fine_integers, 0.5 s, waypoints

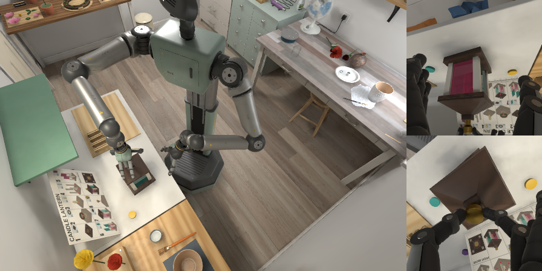R 525 -104 1043, -1 1 -100, 84 55 -1, 21, tips 0 -20 144, 23 89 140, 0 18 146, -23 87 140. L 403 47 969, 35 -37 -86, 76 65 4, 126, tips 0 76 145, 23 -74 147, 0 -74 147, -23 -74 147. Base. Camera 819 434 2105, -49 -21 -84, -44 90 3
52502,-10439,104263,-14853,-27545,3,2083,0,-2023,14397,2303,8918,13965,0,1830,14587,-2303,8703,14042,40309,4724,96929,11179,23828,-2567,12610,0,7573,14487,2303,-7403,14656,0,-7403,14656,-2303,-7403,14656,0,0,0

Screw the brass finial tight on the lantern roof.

52514,-10467,104268,-13442,-28249,17,591,0,249,13406,2303,8180,14393,0,-1620,12787,-2303,7883,14510,40312,4713,96927,11185,23834,-2551,12610,0,7576,14485,2303,-7410,14652,0,-7410,14652,-2303,-7410,14652,-7,16,0
